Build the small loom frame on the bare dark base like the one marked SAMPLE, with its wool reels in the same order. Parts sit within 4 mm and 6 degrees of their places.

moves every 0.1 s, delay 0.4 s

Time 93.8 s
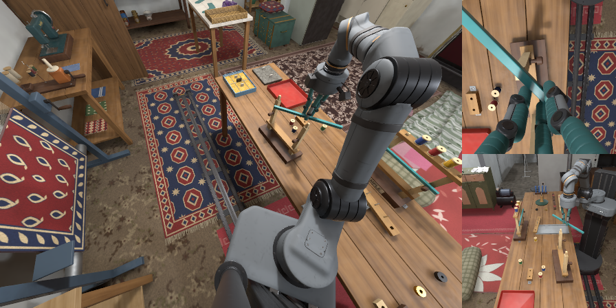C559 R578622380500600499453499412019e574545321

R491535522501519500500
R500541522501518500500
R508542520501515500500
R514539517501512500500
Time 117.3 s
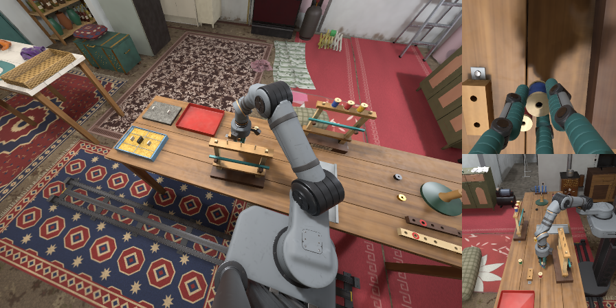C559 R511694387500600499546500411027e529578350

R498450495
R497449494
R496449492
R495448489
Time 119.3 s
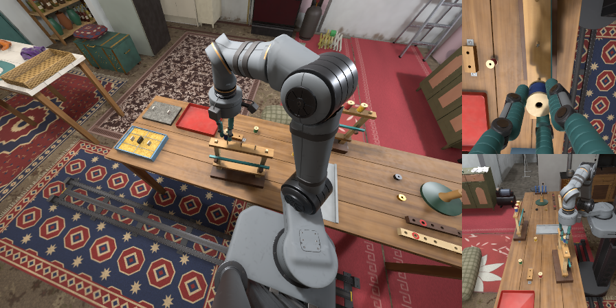C559 R494624354501600500546499411027e533540311

R500511500499500500500
R500511501
R500513500
R500514500
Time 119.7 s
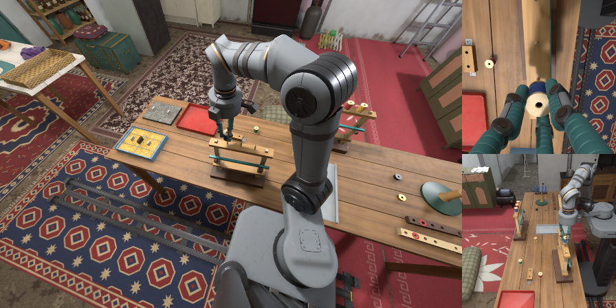C559 R494625354500600499546499411027e533540311

R500514500
R500513500
R500508500
hold
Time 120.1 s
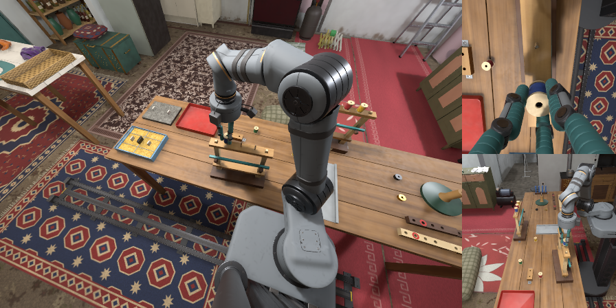C559 R494630354501600498546498411027e532541313

hold
hold
R500502500500500499515
hold
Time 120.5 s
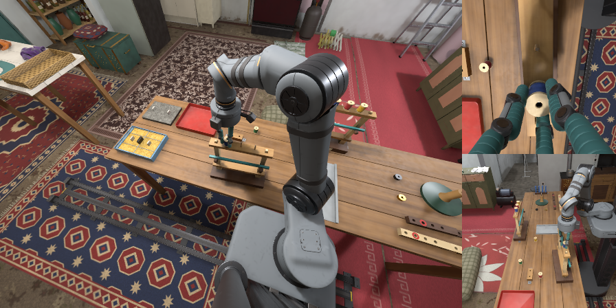C559 R494635354500600499546499411027e531542314

hold
hold
R500499500
hold
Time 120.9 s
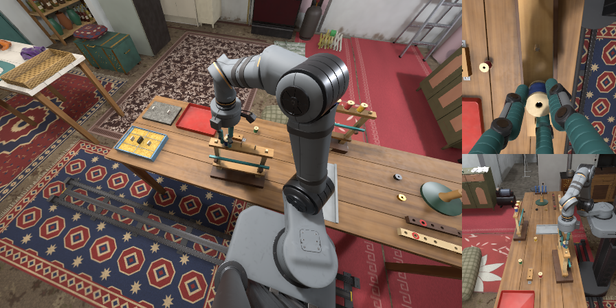C559 R494635354501600499546499411029e531542314

R500494500
R500483500
R500473502500500500506
R500466505
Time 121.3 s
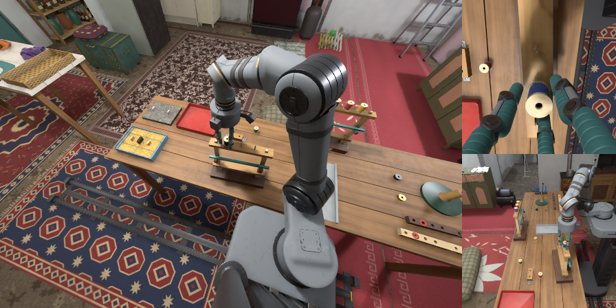C559 R494635354501600499546498411042e531542314

R501471517
R502483535500500500500
R503501546
R504516549
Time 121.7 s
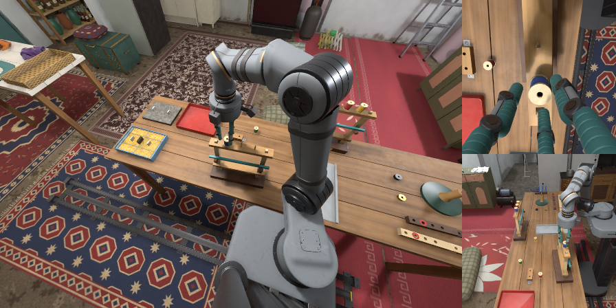C559 R494627355501600499546499411045e532541313

R504527545
R504535539
R503541533
R502545529
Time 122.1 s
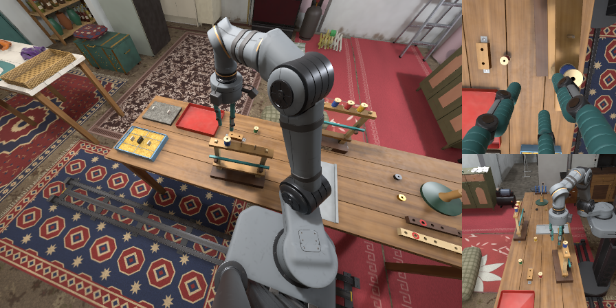C559 R495622369501600499546498411048e529544320

R502547525
R502549521
R501551517
R501552514
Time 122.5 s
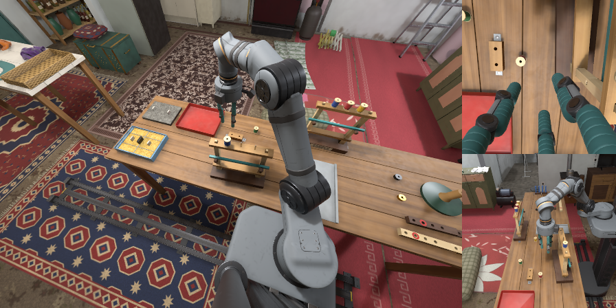C559 R497637385501600498546498411048e525554334

R501552511e501528513
R501553508
R501551506501500501500
R500548504
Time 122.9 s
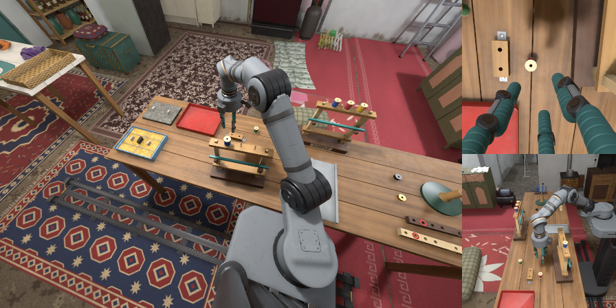C559 R497658393501600498546498411048e522565344

R500541502
R500530501
R500518500
R500508500
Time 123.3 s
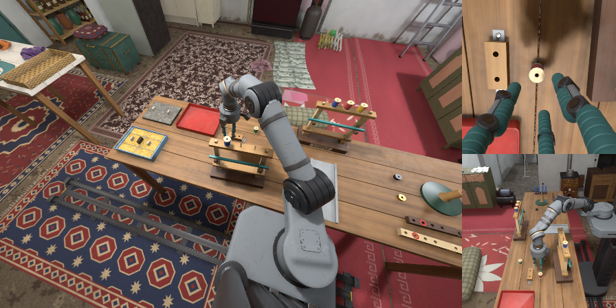C559 R498680397501600498546498411048e521578350

hold
hold
R501509500
R501519501501500500500
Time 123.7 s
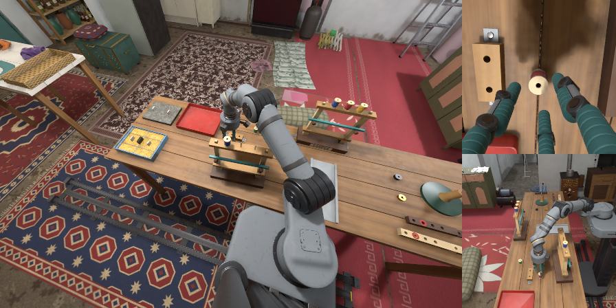C559 R498691397501600499546499411048e520586353

R501525501
R500525500
R500521500
R500516500
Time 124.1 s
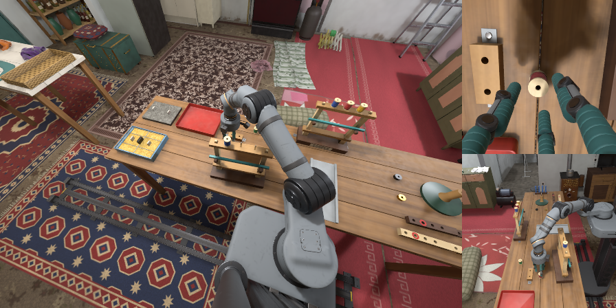C559 R498694397500600499546499411048e520587353

R500508500
hold
hold
R500500500500500501471
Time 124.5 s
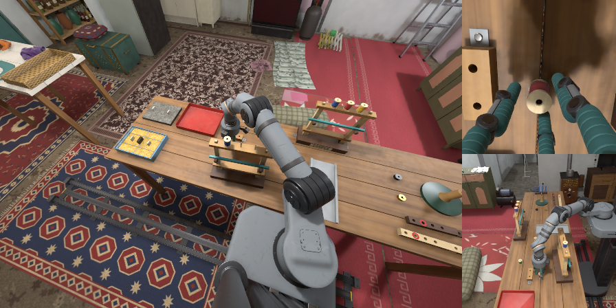C559 R498704397501600500546500411048e519594355

hold
R500500500
hold
hold
hold
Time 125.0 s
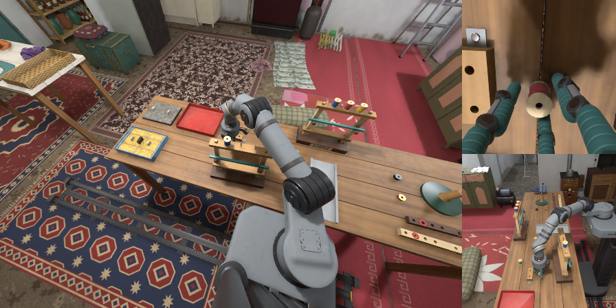C559 R498705397500600500546500411048e519596355

hold
hold
R500499500
R500493500
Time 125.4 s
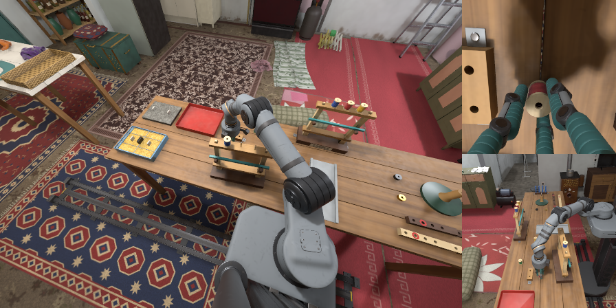C559 R498705397500600500546500411029e519596355

R500486500
R500481500
R500479500
R500482500
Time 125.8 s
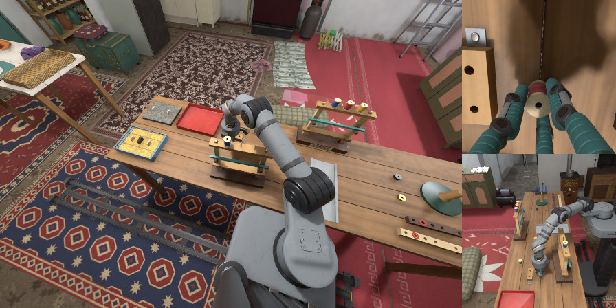C559 R498705397500600500546500411028e519595355

R500486500
R500493500
hold
hold
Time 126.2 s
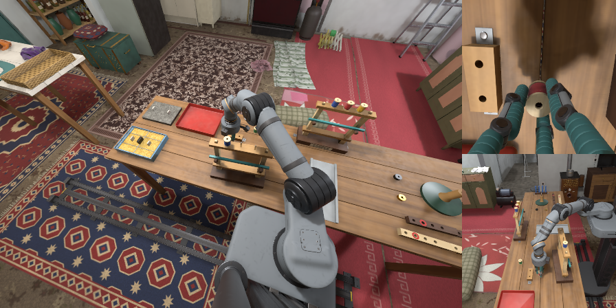C559 R498698397499600500546500411028e520590354

R500490499
R501477499
R501464498
R501457496
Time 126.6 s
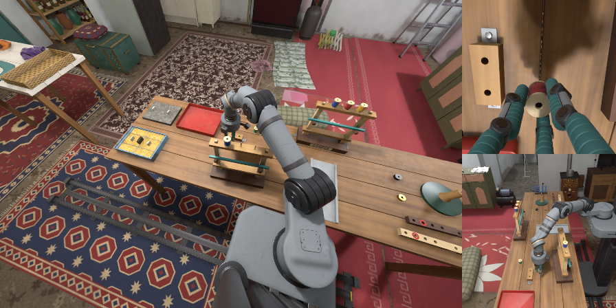C559 R498694397500600500546500411028e520587353

R501453494
R501451492
R502451489
R503452486499500499500
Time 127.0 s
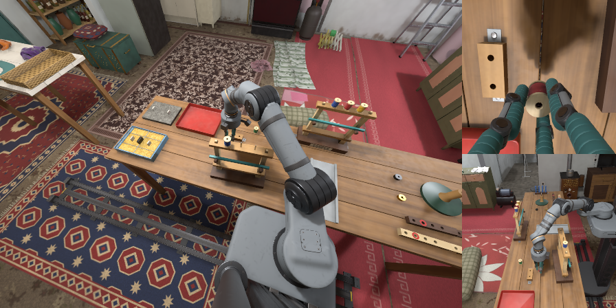C559 R498685397499600500546501411028e522581351

R504453483
R504453480
R506455476
R507458472
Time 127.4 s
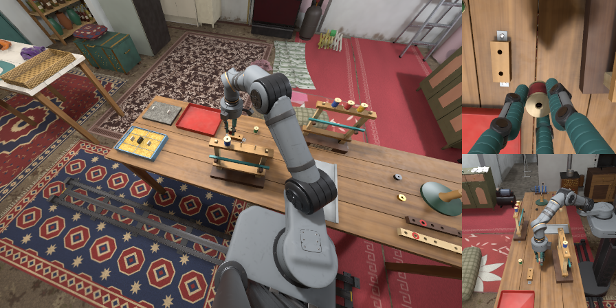C559 R499664394499600501546501411028e525567345

R507461468
R508464465
R509469461
R510474458
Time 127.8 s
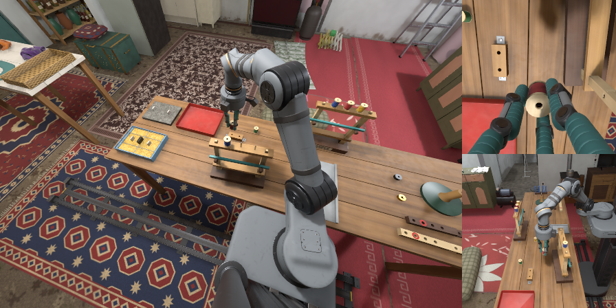C559 R501644385500600501546501411028e529555335

R511481456
R510489458
R507499467498500500500
R505506477
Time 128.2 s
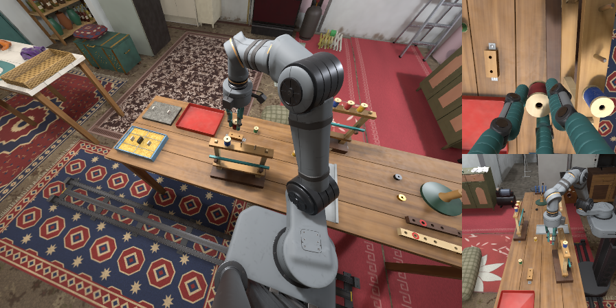C559 R504628371500600501546501411028e535544321

R503507489
hold
hold
hold
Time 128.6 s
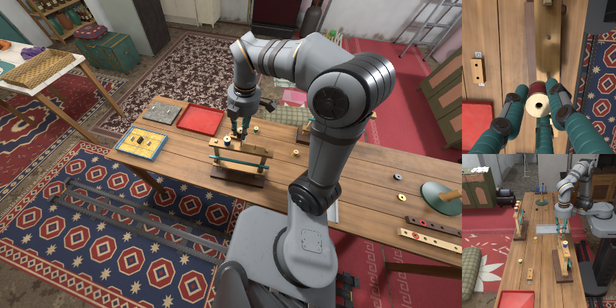C559 R508623354500600501546501411028e543538307

R500505500
R500509500
R500511500
R500511500500500500500
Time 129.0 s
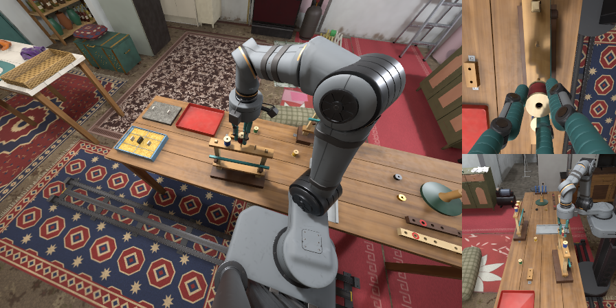C559 R509625351500600499546500411028e545538306

R500512500
R500513500
R500514500
R500513500
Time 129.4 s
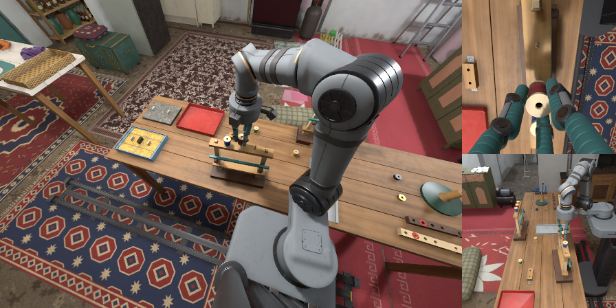C559 R509628351500600499546499411028e544538306

R500508500
hold
hold
hold
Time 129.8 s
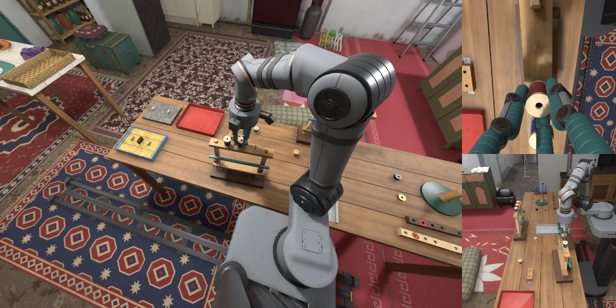C559 R509633351500600499546499411028e543539308

hold
R500501500500500500514
hold
R500501500
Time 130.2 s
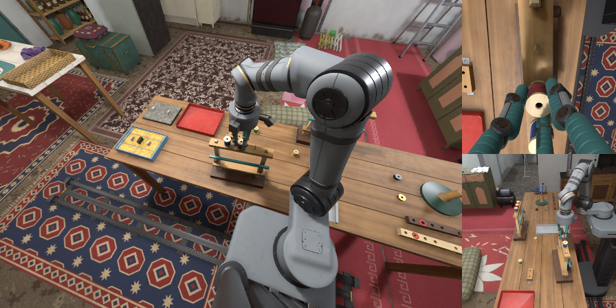C559 R509635351500600499546500411028e543539308

hold
hold
hold
R500496500
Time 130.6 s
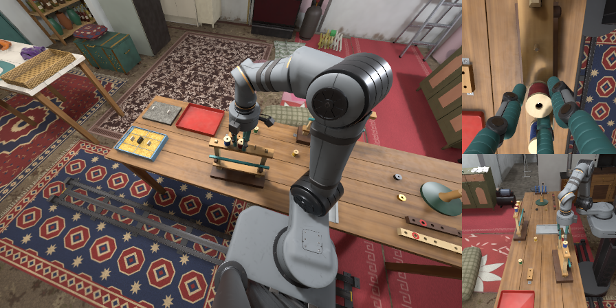C559 R509636351500600499546499411038e543539308

R500485500
R502475501500501500506
R507468503500503500500
R517469506499506499500
R533479512499508499500
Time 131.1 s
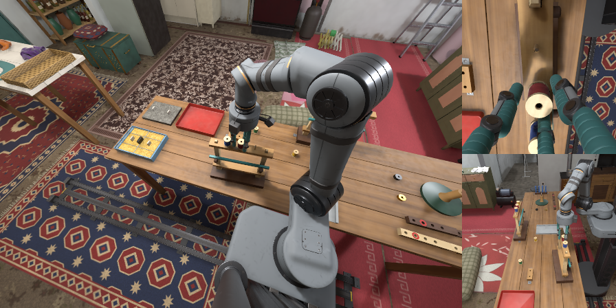C559 R509635351500600499546499411042e543539308

R545490517500509500500
R552498518500509500500
R551503518500508500500
R549507518500506499500
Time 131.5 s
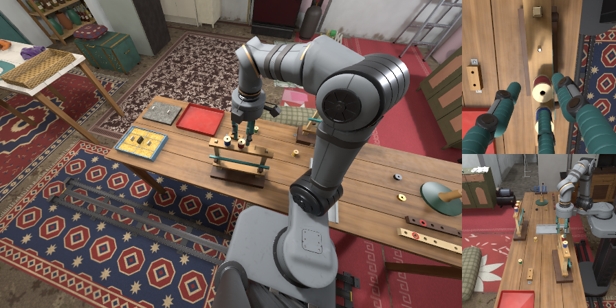C559 R512623352500600499542499409048e546537306

R548510518500506499500
R549513517500506499500
R549517517501506500500
R546520517501505500500
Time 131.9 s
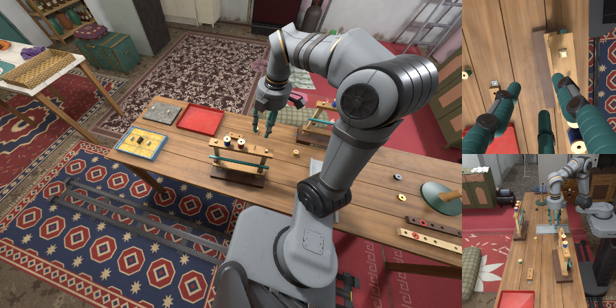C559 R533621359499600499530499405048e555537306

R544523516501505499500
R543526516501505499500
R541530515501505500500
R539533514501505500500
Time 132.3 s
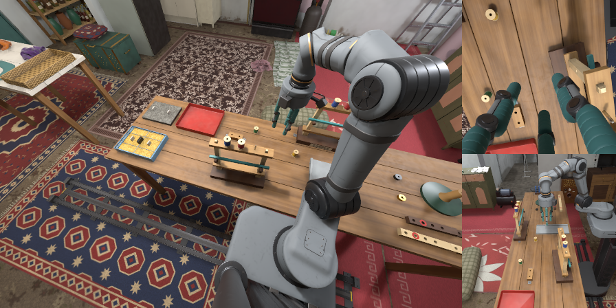C559 R554626367499600499522499402048e563539311

R536537513501505499500
R531541512501505499500
R527543510501505499500
R524545509501505500500
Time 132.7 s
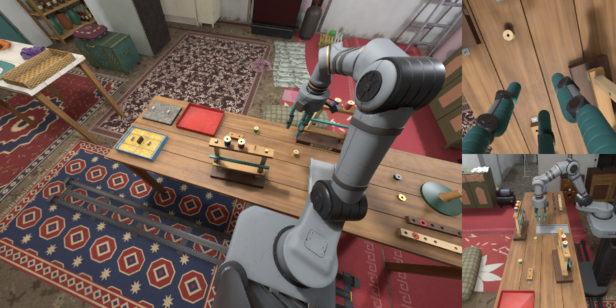C559 R573638373499600499514499401048e571544319

R520548508501505500500
R515550506501504499500
R510550505501504499500
R507548504501503500500
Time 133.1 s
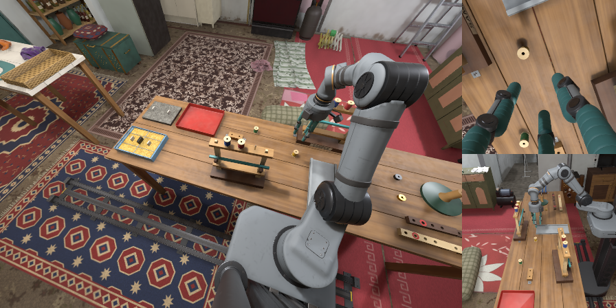C559 R587655378500600499507499400048e579552328

R504542503501502500500
R502532501501502499500
R500520501
R499509500
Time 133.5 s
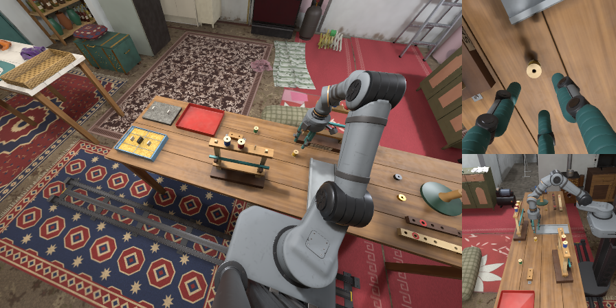C559 R595677380500600499500499400048e585563338

hold
hold
R500509500
R500519500
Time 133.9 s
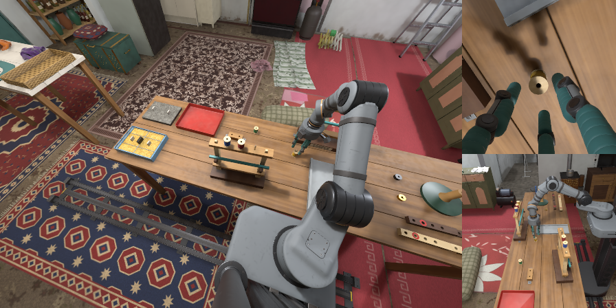C559 R596691381500600499497499400048e587573344

R500525501
R500525501
R500520500
R500515500
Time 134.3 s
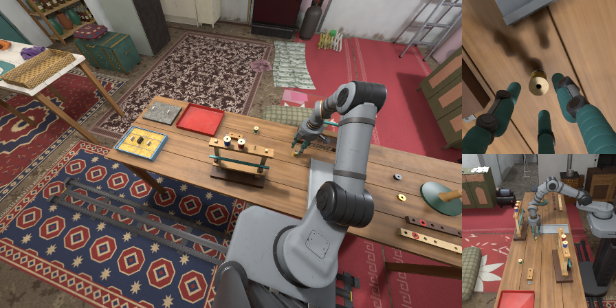C559 R596693381500600500498500400048e587574345

R500508500
hold
hold
R500500500500500500471
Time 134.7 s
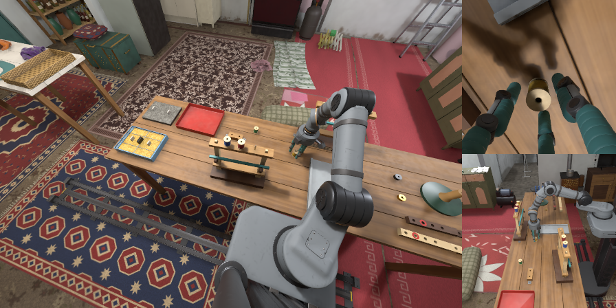C559 R596703381500600499498499400048e588581348

R500500500
hold
hold
hold
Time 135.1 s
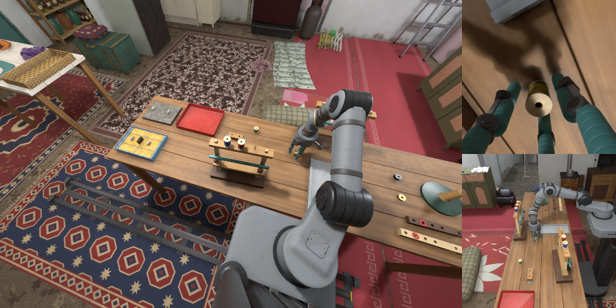C559 R596705381500600500498500400048e588583349

hold
hold
hold
R500499500
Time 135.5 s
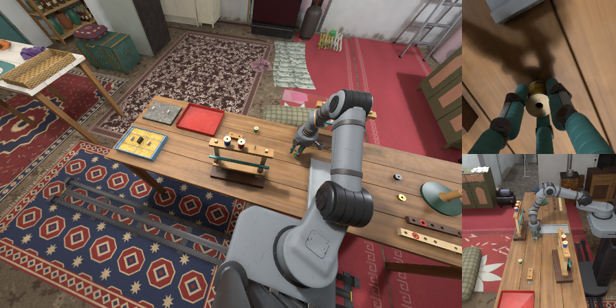C559 R596705381500600500497500400028e588583349

R500493500
R500486500
R500480500
R500479499
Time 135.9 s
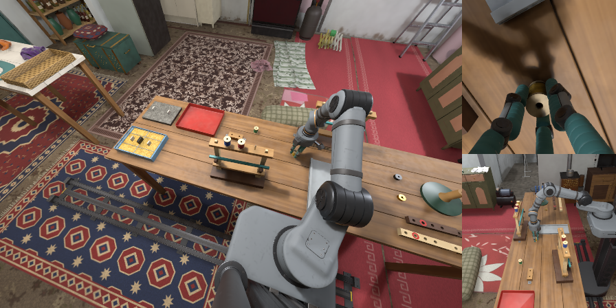C559 R596705381500600500497500400027e588583349

R500482499
R500487500
R500493501
hold
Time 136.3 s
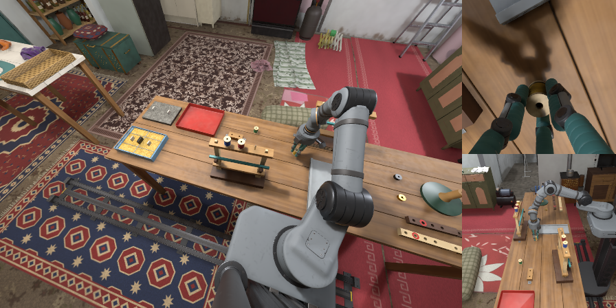C559 R596700381500600500497500400027e587579347

R500500500
hold
R499498500
R492491499
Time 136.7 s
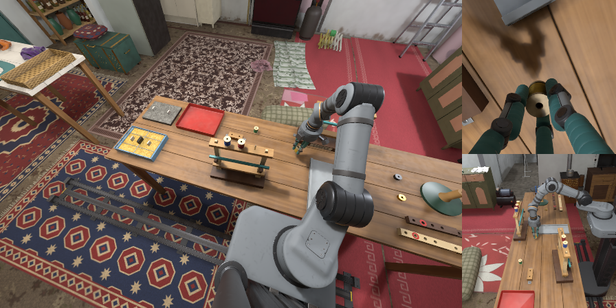C559 R596694381500600500498500400027e587574345

R484483498
R475474497
R469468495
R466464493500501500500
R466463491500502501500
